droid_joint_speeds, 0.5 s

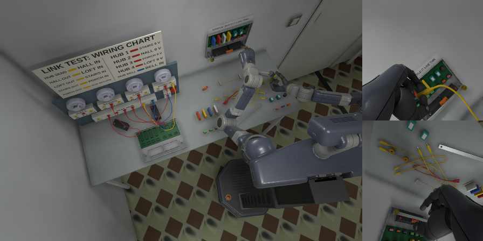R joints 43 82 -99 112 31 -51 -97, 564 -71 281, 97 26 0, -7 25 -97, 15, tips 15 25 124, 15 68 125, 7 43 75, -10 40 66, -21 39 60. L joints 13 53 -27 104 8 -80 18, 622 125 417, 57 -6 -82, -82 8 -57, 0, tips 18 -35 106, 19 -56 108, 7 -45 62, -10 -43 56, -22 -42 51. Torso joints 690. Base. Camera -113 537 1474, 36 -1 -93, -11 -99 -3

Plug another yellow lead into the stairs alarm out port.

[0.00, 0.00, 0.00, 0.00, 0.00, 0.00, 0.00, 0.84, 0.000, 0.000, 0.000, 0.000, 0.000, 0.000, 0.000, 0.000, 0.000, 0.000, 0.000, 0.000, 0.000, 0.000, 0.000, -0.01, 0.04, 0.00, -0.01, 0.00, -0.02, 0.01, 1.00, 0.000, 0.000, 0.000, 0.000, 0.000, 0.000, 0.000, 0.000, 0.000, 0.000, 0.000, 0.000, 0.000, 0.000, 0.000, 0.000, 0.000, 0.000, 0.000]
